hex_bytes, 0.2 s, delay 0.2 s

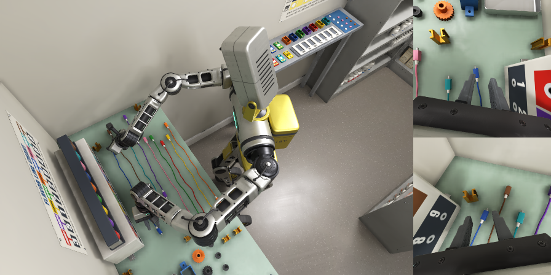R -397 1205 612, -60 77 24, 37 0 93, 40. L -163 1197 236, 15 91 -40, -94 0 -35, 28. Base. Camera 1277, 4 88 48, 100 -5 0

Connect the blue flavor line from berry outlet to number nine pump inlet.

800800800800800800A2B7F480180180680180DBEE800800800
